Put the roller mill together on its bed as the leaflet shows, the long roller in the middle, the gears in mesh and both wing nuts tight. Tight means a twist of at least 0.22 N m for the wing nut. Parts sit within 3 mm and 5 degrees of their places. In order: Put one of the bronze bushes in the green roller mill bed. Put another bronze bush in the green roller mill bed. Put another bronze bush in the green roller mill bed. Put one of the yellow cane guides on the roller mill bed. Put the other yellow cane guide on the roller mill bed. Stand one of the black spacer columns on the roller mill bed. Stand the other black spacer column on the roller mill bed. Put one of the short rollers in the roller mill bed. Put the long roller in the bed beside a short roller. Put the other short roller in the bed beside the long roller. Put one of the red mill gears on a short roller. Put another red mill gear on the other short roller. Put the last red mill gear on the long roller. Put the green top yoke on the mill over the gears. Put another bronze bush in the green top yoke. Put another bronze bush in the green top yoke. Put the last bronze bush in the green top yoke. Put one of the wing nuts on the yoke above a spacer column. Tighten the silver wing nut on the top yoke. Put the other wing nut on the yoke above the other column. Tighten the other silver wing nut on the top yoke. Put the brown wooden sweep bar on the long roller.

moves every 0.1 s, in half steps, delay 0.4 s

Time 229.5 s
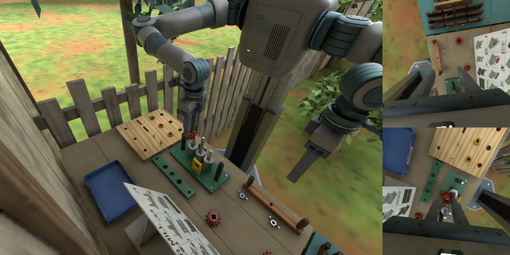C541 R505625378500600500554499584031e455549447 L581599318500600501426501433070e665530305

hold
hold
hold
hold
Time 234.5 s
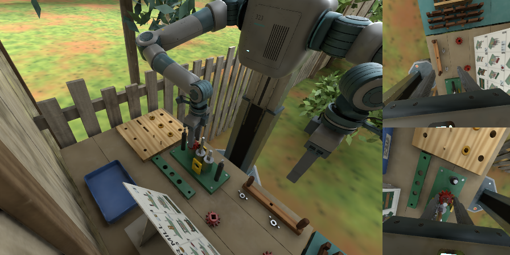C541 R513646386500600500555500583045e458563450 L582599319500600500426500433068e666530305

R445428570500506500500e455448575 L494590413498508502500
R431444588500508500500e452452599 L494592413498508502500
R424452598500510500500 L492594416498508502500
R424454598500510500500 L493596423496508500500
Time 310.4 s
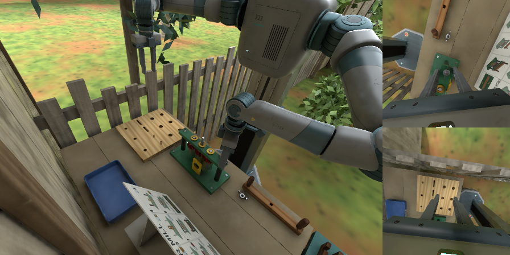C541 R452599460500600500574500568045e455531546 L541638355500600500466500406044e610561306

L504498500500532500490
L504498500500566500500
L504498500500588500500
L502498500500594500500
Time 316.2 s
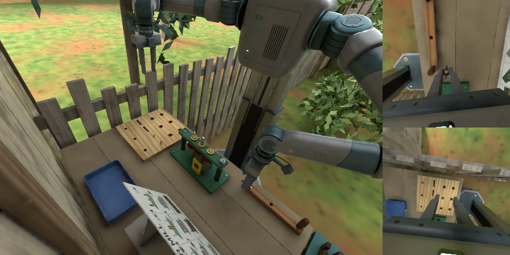C541 R452599460500600500574500568045e455531546 L566651343499600500435499424020e637560304

L445470608502484500500
L439472606502486500500
L430472598502486500500e368522539
L421470591500486500500
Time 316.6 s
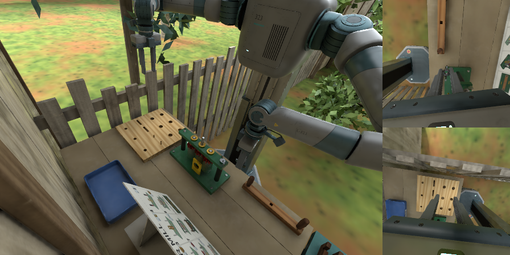C541 R452599460500600500574500568045e455531546 L558642361500600499442499419020e621563305

L412470580500484500500
L405470571500484500500
L397470556502484502500
L390472545502486502500
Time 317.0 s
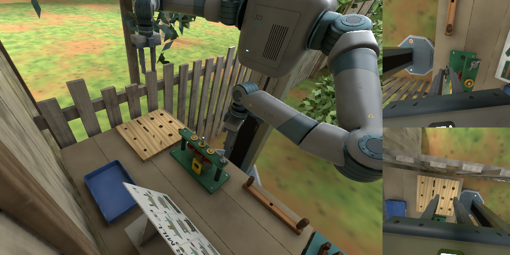C541 R452599460500600500574500568045e455531546 L545637379500600500450500414020e597568312

L387472537500486502500
L385474533500486502500
L390478531500486502500
L400486526500486502500
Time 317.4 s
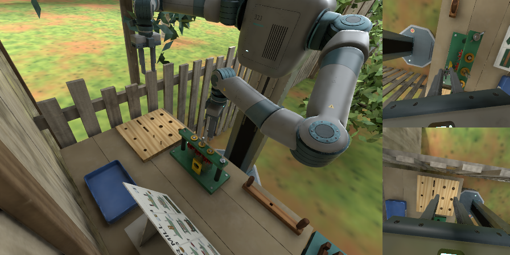C541 R452599461500600500574500568045e455531546 L529633390501600500458500409020e581569320

L435506518
L469520508
L494522501
hold
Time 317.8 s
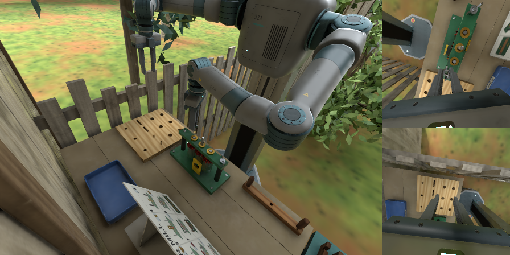C541 R452599460500600500574500568045e455531545 L506629396501600500467501406020e561566333

hold
hold
hold
L504500500
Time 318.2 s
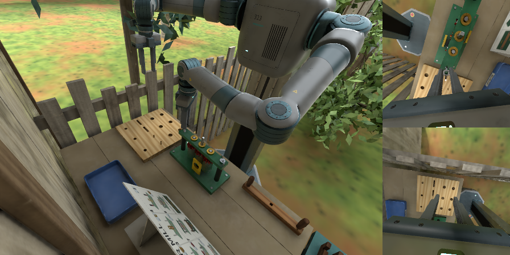C541 R452599460500600500574500568045e455531545 L502632398500600500468500405020e560567335

L504504498
L506510499
L504512498
L504512500
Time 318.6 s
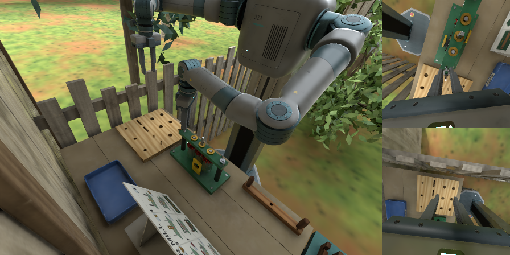C541 R452599461500600500574500568045e455531546 L502632398500600500468500405020e560567335

L502512500
L502512500
L502512500
L504510500
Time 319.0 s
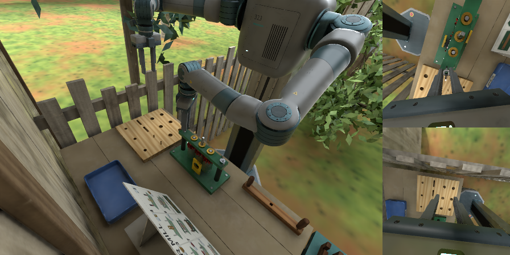C541 R452599460500600500574500568045e455531546 L502634397500600500468500405020e560569335

L504508500
hold
L502504498
hold
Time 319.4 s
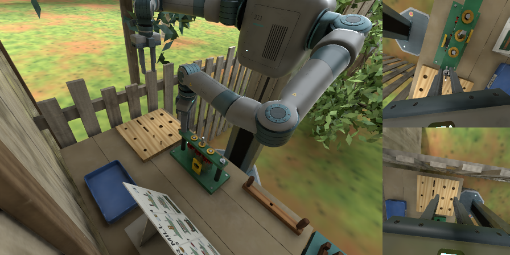C541 R452599460500600500574500568045e455531546 L502637397500600500468500405020e561570336

hold
L502504498500544500500e495482495
L502504498500590500500
L502504498500622500500
L502504498500622500530
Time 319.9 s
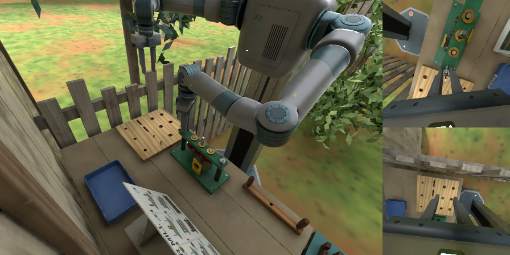C541 R452599461500600500574500568045e455531545 L502637397500600500468500405020e561570336

L502504498500586500500
L502504498500544500500
L502498500
L503496506500500502514
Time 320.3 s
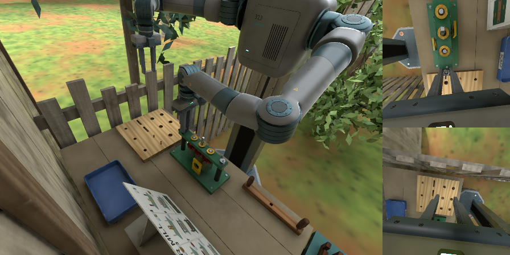C541 R452599460500600500574500568045e455531545 L502637397500600500424500434020e559566335

L509490539500484502500
L516486570500470500500
L527488578500460500500
L537494561500456500500
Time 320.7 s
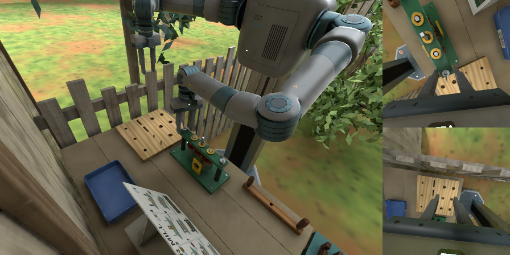C541 R452599460500600500574500568045e455531546 L502638397500600500409500458064e558563334

L551498524500454500500e510520501
L559500495500456500500
L552500468500456500500
L536500452500456500500
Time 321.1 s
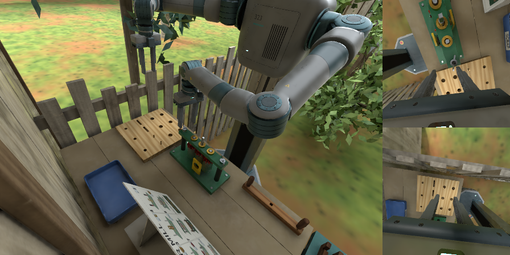C541 R452599461500600500574500568045e455531546 L505636409500600500420500439064e555567340

L504500446500456498500
L471500454500456498500
L439500475500456498500
L420500498500456500500
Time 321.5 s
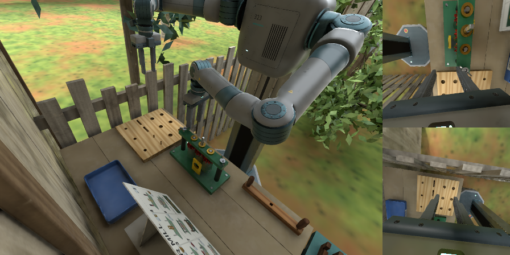C541 R452599460500600500574500568045e455531545 L513636407499600500437499422064e559569337

L419498525500456502500
L430498544500456502500
L459498556500456502500
L491498557500456502500
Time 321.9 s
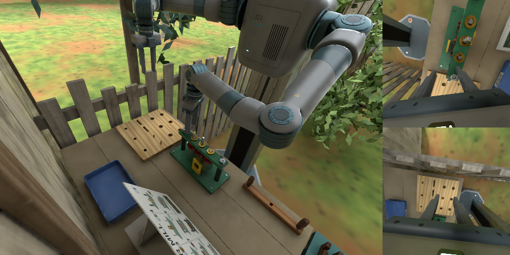C541 R452599460500600500574500568045e455531546 L505636400501600500465500406064e560570336

L527498547500456504500
L551498532500458502500
L564498506500460502500
L561498481502466500500e538518470
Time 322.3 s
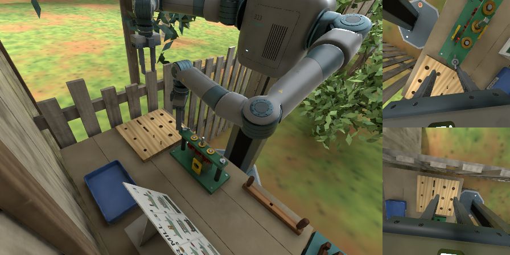C541 R452599460500600500574500568045e455531545 L496637409501600500492500400064e553573346

L541500457500478500500e537504460
L515500445
L483500444
L456500450
